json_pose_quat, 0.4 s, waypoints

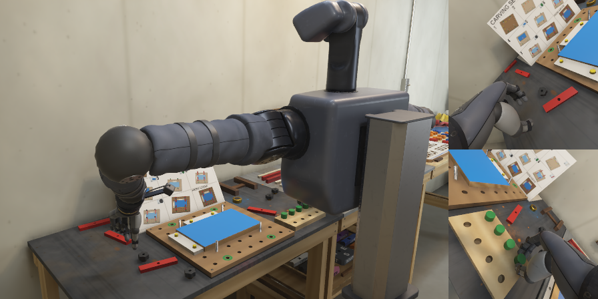R 416 -306 18, 0 1 -100, 86 51 0, 17, tips 15 31 123, 24 64 125, 6 63 125, -10 40 63, -21 39 56. L 387 426 97, 0 0 -100, -99 14 0, 38, tips 15 -20 124, 24 -73 125, 6 -73 126, -10 -40 66, -21 -39 60. Base. Camera -557 763 628, 79 -55 -26, -57 -82 0
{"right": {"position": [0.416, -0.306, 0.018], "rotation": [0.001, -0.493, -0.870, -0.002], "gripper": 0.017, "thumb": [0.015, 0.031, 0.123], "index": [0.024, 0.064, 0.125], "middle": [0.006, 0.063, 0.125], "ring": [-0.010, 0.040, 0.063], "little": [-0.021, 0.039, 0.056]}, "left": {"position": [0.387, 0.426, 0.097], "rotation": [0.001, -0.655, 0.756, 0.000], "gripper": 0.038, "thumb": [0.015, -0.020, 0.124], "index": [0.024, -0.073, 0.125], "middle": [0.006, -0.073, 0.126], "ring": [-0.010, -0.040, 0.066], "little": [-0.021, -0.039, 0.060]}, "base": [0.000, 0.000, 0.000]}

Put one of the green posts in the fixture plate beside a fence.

{"right": {"position": [0.416, -0.306, 0.025], "gripper": 0.002, "thumb": [0.016, 0.039, 0.121], "index": [0.023, 0.059, 0.123], "middle": [0.006, 0.058, 0.124], "ring": [-0.010, 0.040, 0.059], "little": [-0.021, 0.040, 0.054]}, "left": {"gripper": 0.037, "thumb": [0.016, -0.021, 0.124], "little": [-0.021, -0.039, 0.059]}}
